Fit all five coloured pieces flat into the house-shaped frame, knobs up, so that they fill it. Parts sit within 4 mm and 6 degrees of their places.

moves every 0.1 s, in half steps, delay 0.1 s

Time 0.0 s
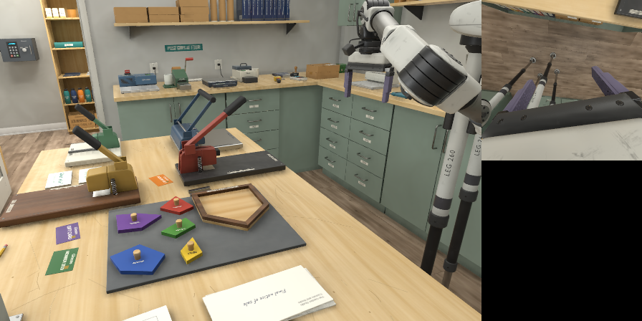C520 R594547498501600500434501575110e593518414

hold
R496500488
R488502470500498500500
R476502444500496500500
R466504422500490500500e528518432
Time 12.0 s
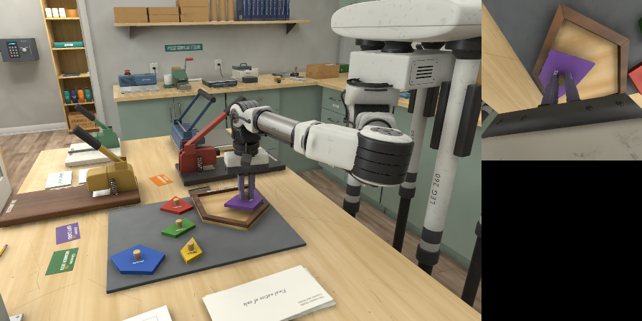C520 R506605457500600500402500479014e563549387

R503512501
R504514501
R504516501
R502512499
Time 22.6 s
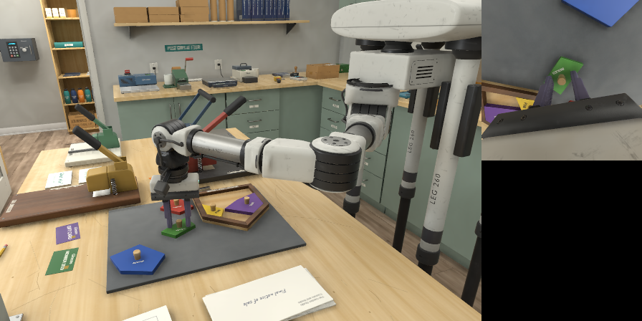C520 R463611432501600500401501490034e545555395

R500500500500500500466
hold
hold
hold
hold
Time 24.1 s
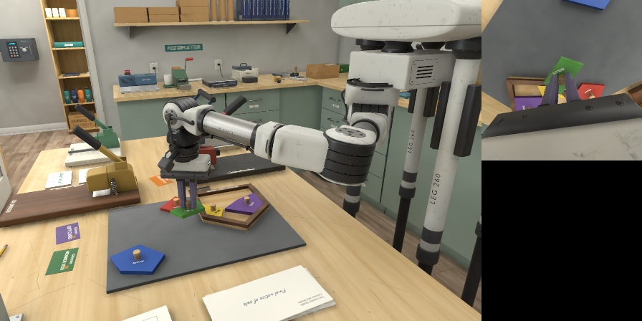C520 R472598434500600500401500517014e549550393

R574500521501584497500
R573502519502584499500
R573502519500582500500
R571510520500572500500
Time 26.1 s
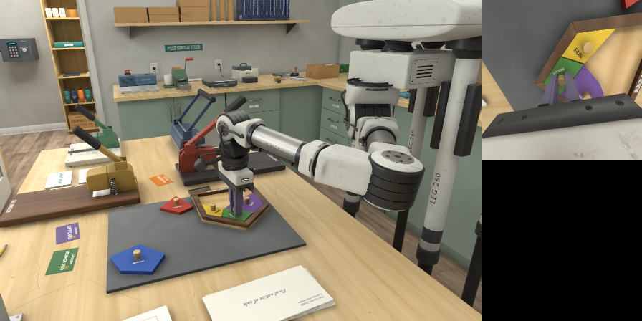C520 R499608442500600501456499590014e568559386

hold
hold
R500500500500500500520
hold
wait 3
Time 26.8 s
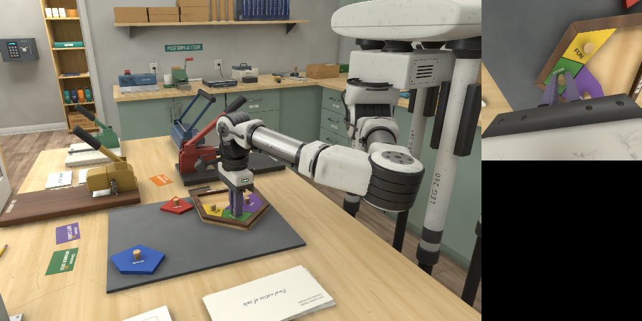C520 R499609442500600501456499590022e568559386

hold
hold
hold
R500478500
R497456497
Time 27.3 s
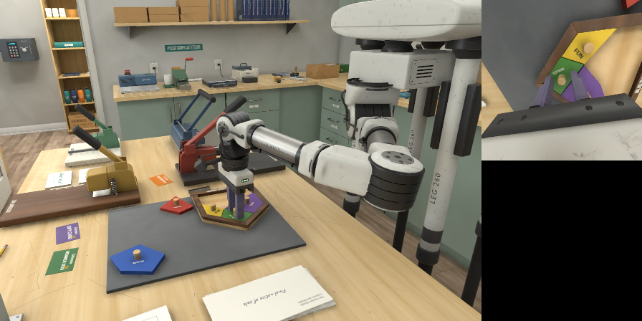C520 R499608442500600501456499590034e568559386

R478442484
R456444468e482438508
R434462449e478442509
R420484439
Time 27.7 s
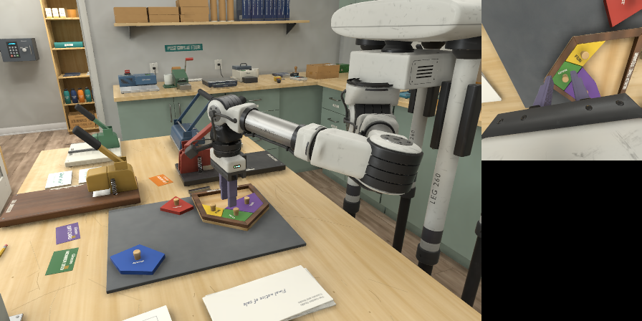C520 R493597437500600501456500590034e566552386

R412498433500500500500
R409502432498500501500
R411502431
R411500431
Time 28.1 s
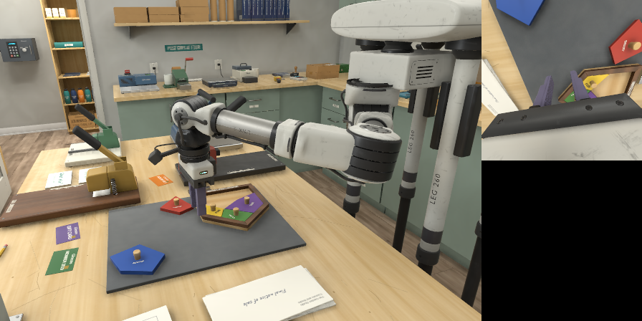C520 R475597424501600501456500590034e559548389

R409500432
R409504432
R415512435
R423520440
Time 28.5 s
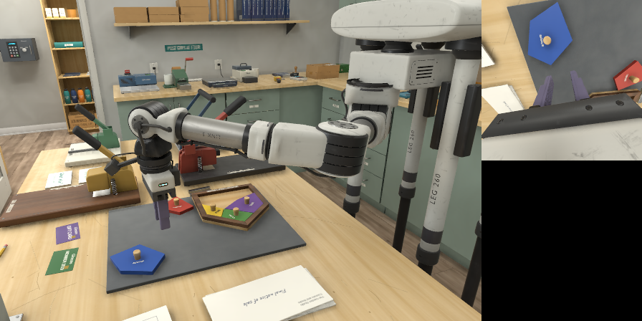C520 R457597409501600500456500590034e546547394

R442526455
R461524470
R481516485498500501500
hold
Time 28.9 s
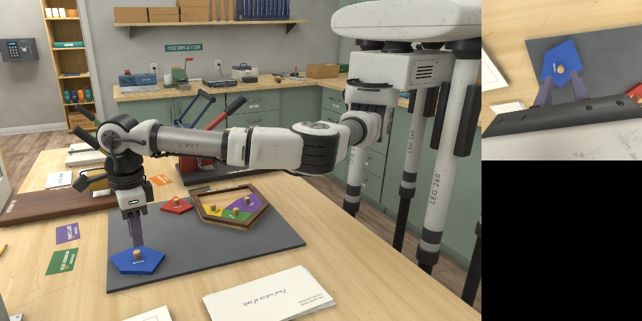C520 R446601401501600500456500590034e536549401

hold
hold
R500512500
R501524497
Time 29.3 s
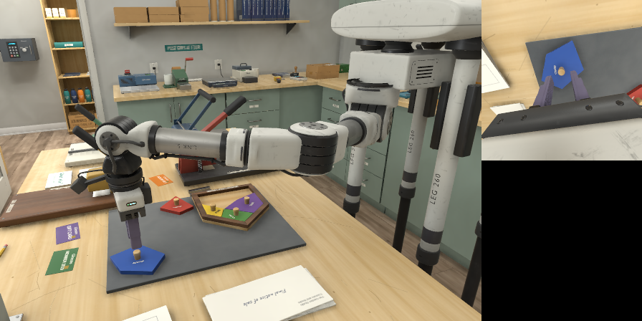C520 R446601401500600500456501590034e535549401

R501536497
R499538498
R500534500
R500524500
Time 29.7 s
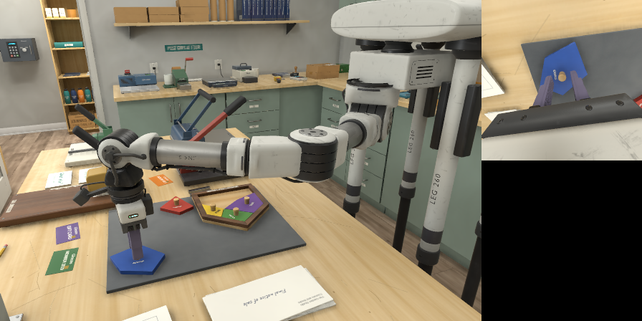C520 R446608400501600500456501590034e536552401

R500514500
hold
hold
R500498500500500500466
hold
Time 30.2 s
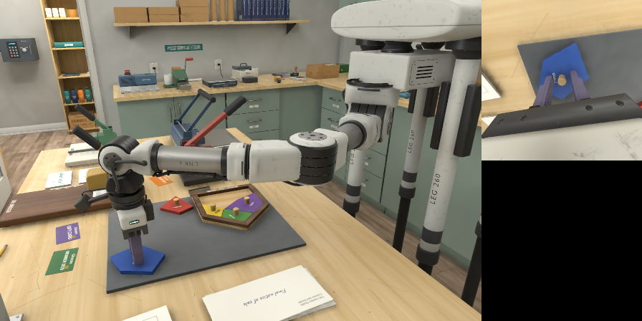C520 R446611400500600500456501590034e536554401

R500500500
hold
hold
hold
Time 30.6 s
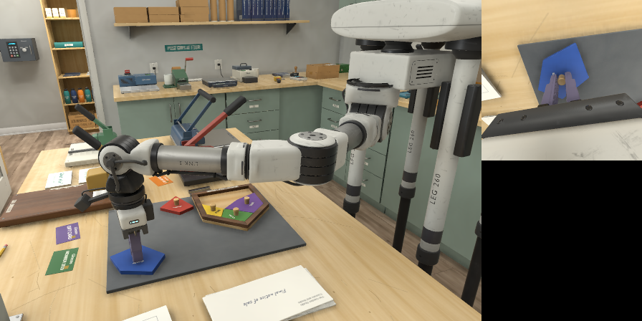C520 R446611400500600500456500590014e536554401

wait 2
R500480500
R503458503
R513438521500502500500
R526436544500504500500
R541456569500510500500
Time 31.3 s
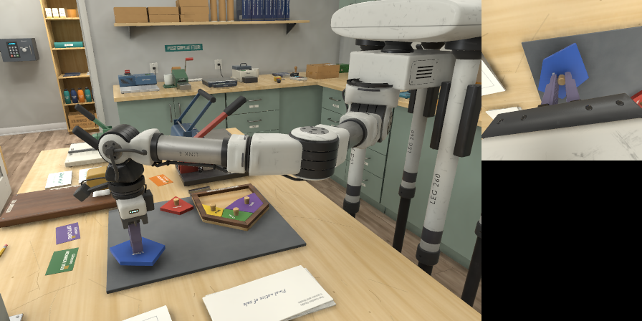C520 R447604402500600500457500590014e537550400

R552482584500514500500
R558498593500516500500e529506480
R558500593501516497500
R559502595501518497500
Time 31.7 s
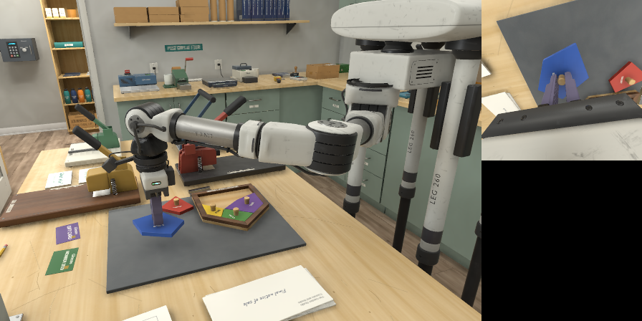C520 R457598418499600499465501594014e543548396

R557500595502518499500
R559502595502518499500
R558502593502518499500
R557502595501518497500
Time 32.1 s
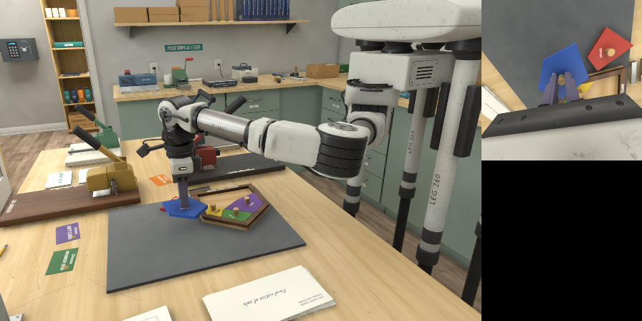C520 R468598437500600499476501597014e546548394

R557502595501516497500
R553508590502512499500
R547516577500508500500
R531528553
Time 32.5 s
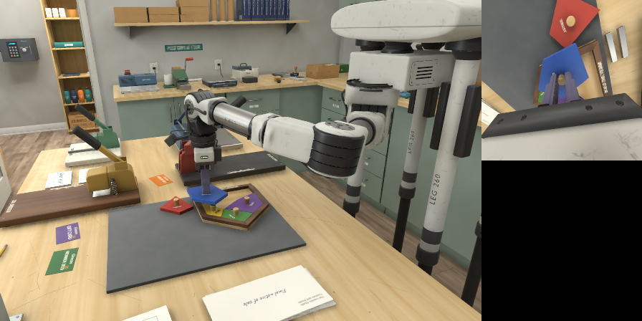C520 R480599457500600500487500599014e545548395

R515532529502502499500
R505524509
R503508501
hold
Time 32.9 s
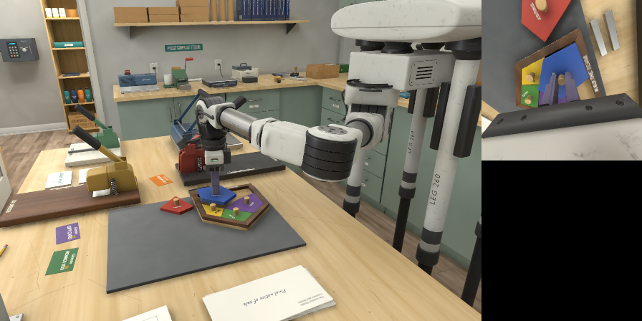C520 R484604464501600500489500599014e543550396

hold
R498504501
R498508501
R500512500
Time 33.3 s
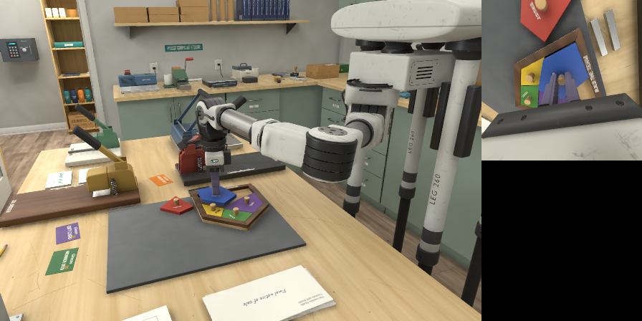C520 R484605464501600500489500599014e543550396

R500512500
R500512500
R498512501
R498510501
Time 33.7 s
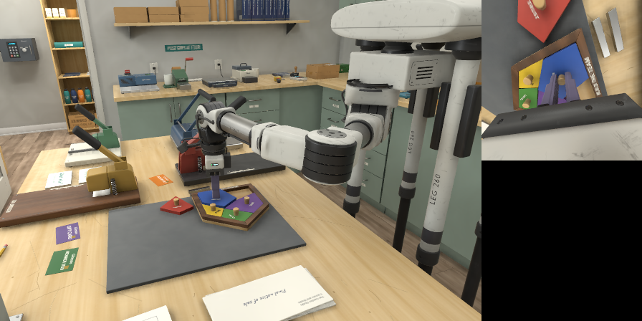C520 R484607464501600500489500599014e543552396

R499506498
hold
R500502500
hold
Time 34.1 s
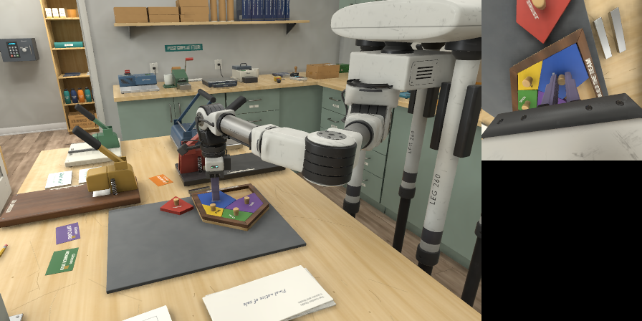C520 R484609464500600500489500599014e543552396

R500500500
R500500500500502500520
hold
hold
hold
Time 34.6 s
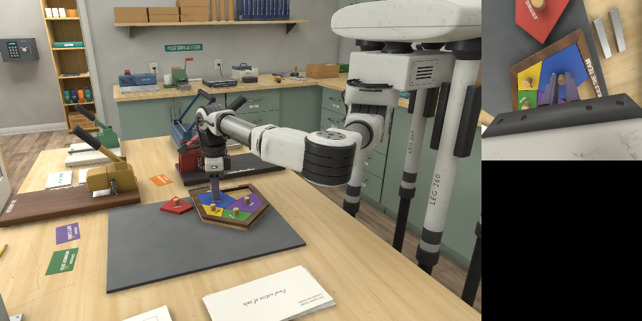C520 R484609464500600500490500600014e543552396

hold
hold
hold
hold
R500482500
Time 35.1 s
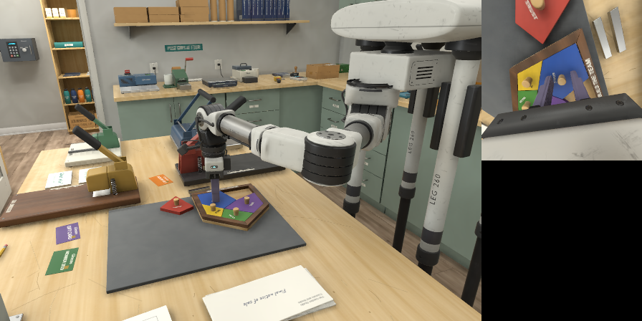C520 R484609464500600500490500600034e543552396

R497462499e497488503
R480444498
R459442496
R431460492
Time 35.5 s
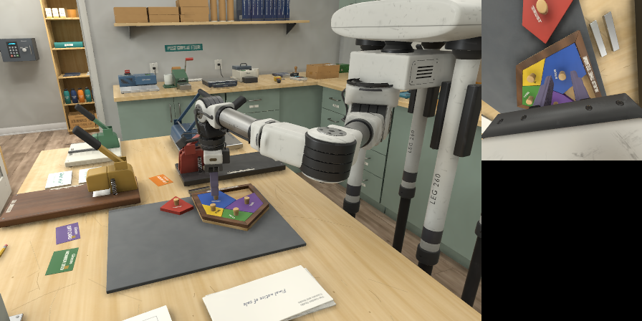C520 R483602464500600500490500600034e542550397

R410486488
R406508488498500501500
R415520489
R437522493
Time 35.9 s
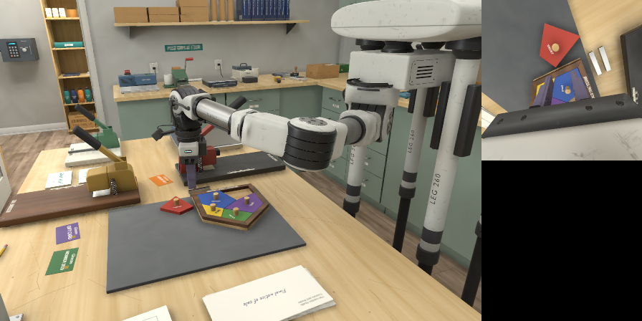C520 R466598461501600500490500600034e533547403

R458520494
R480512496
R493506498
hold
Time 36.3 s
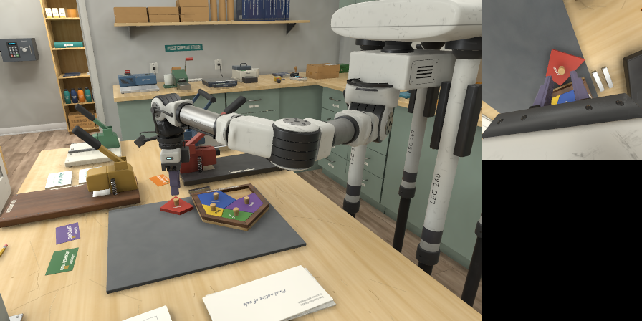C520 R457601460501600499490501600034e528549407

hold
R500512500
R500524500
R500534500
R500538500
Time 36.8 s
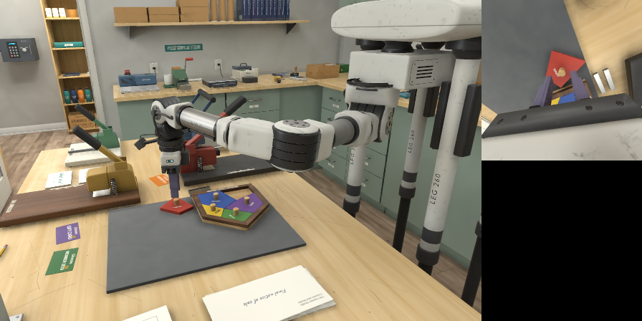C520 R456604460500600499490501600034e528550407

R500534500
R500524500
R500512500
hold
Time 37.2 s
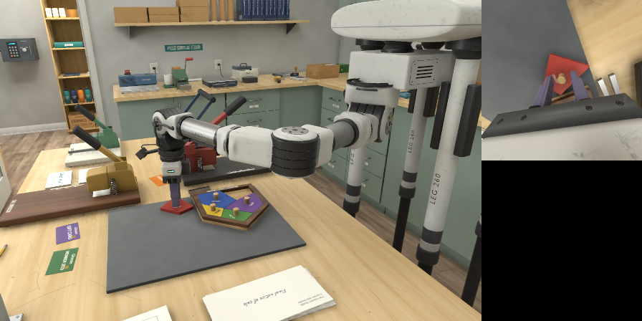C520 R456610460500600499490501600034e528553407

hold
R500500500500502500466
hold
hold
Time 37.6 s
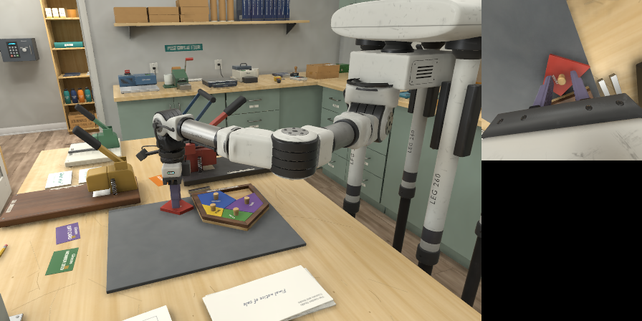C520 R457611460500600499491501600034e528553407

hold
hold
hold
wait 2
R500480500
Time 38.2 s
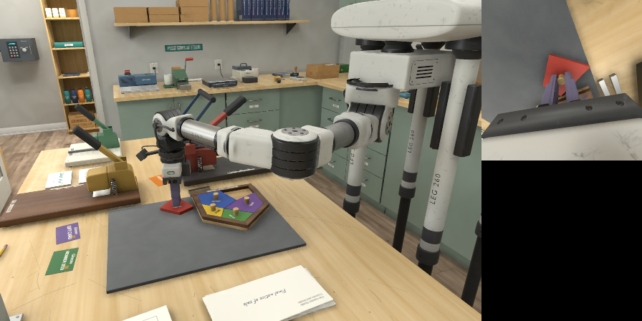C520 R457611460500600499491501600014e528553407

R503460501500498500500
R516438505500490500500
R537432511500478500500
R565450520500454500500
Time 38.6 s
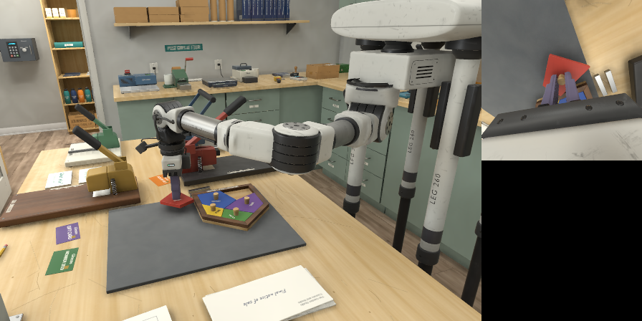C520 R458604461500600499488501599014e529550406

R586478527502432499500e535490472
R596496533502420499500
R598500532501416497500
R598502532501416497500
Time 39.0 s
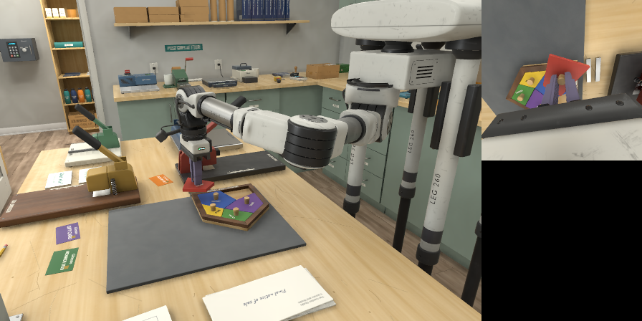C520 R473597466500600500449500586014e536546402

R598504530502418499500
R591514528500432500500
R579524525501450497500
R552534517501474497500
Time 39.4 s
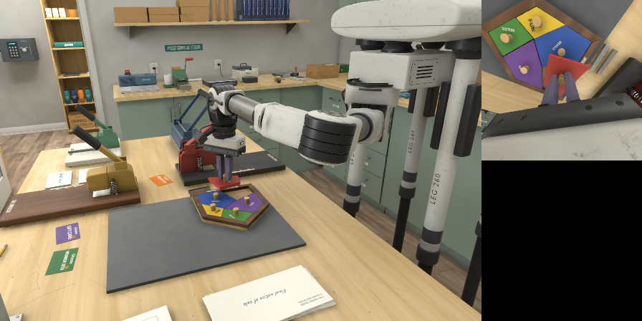C520 R493598472500600499411500546014e542543398

R526534509
R508524504500498500500
hold
R500500500
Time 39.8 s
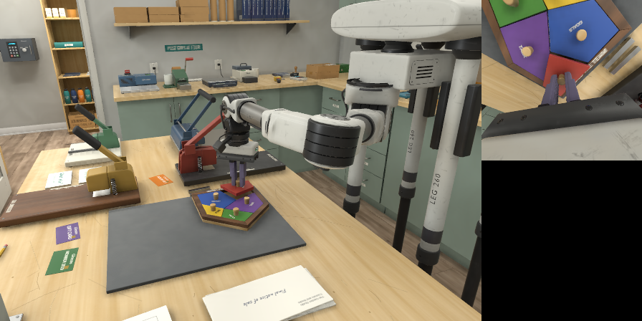C520 R500604475501600500406501535014e543544396

hold
hold
R500504500
R500510500
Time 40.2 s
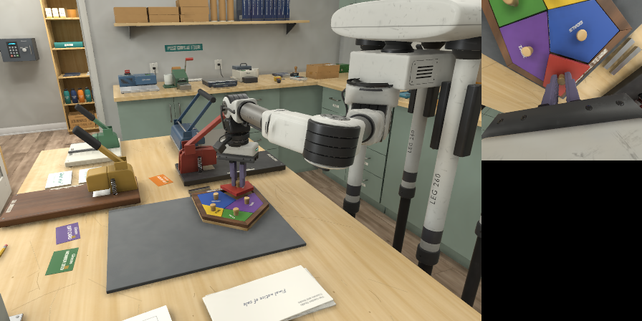C520 R500604475501600500406501534014e544544396

R500512500
R500512500
R500510500
R500512500
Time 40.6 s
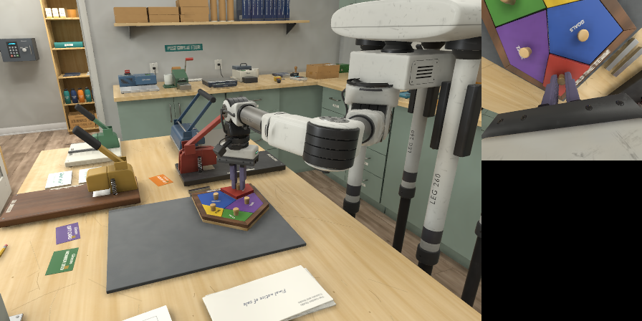C520 R500607475501600500406501535014e543545396

R500510500
R500508500
hold
hold
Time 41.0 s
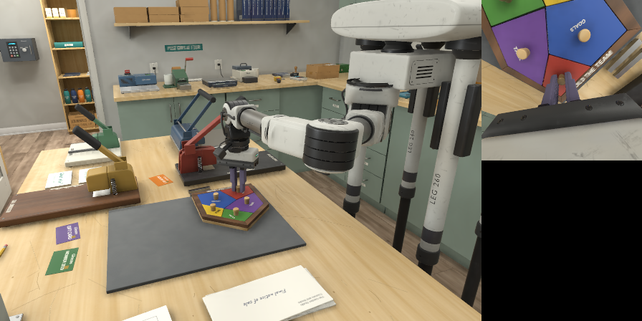C520 R500609475501600500406501535014e543546396

hold
R500500500500500500520
hold
hold
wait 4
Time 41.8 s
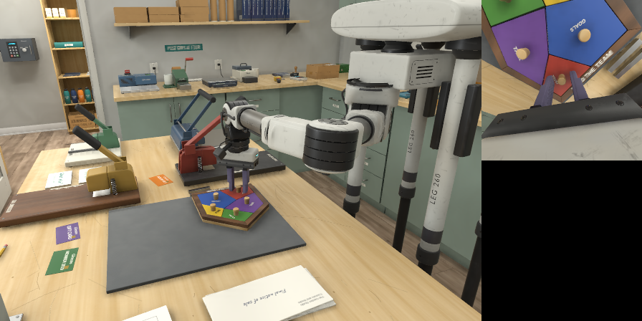C520 R500609475501600500406501535034e543546396

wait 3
R500480500
R502458499500500500540
R501430496500500500540
R501412491500500500540
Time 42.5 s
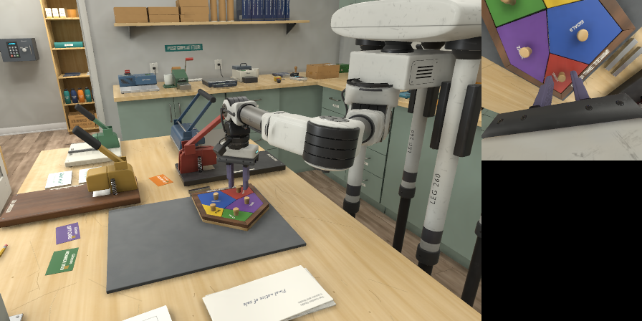C520 R500605475501600500406501535034e544544396

R503402482500500500540
R506402471500500500540
R507408462500500500540
R506418458500500500540
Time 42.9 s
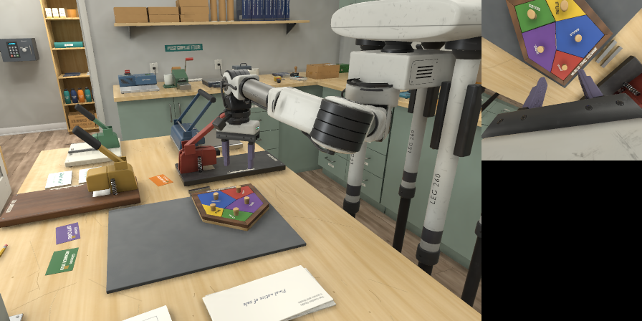C520 R501585471500600500406500534068e548536396

R506438465500500500528
R505456475
R502478487
hold
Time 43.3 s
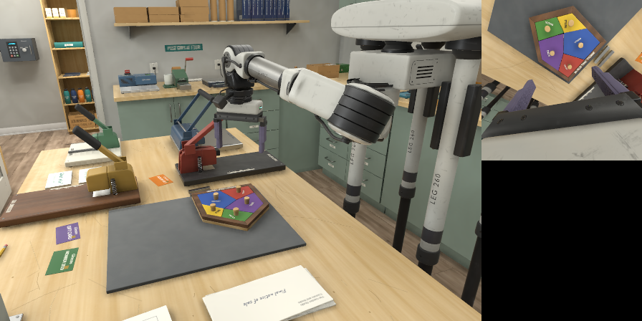C520 R502572464500600500406500534110e555531394

hold
hold
hold
hold
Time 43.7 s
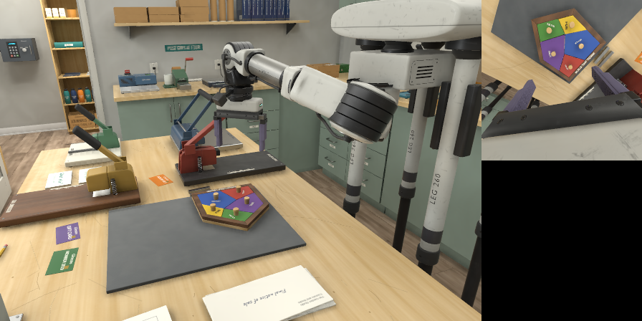C520 R502571463500600500406500534110e555531394

hold
hold
hold
hold
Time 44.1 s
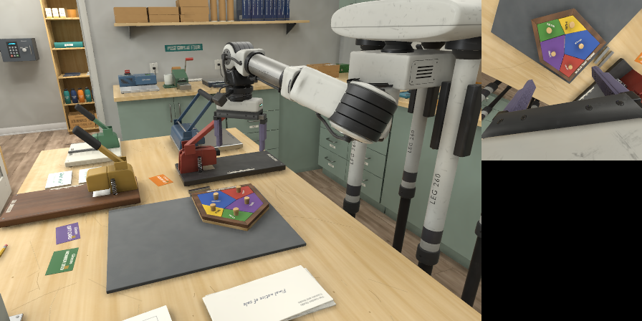C520 R502571463500600500406500534110e555531394

done
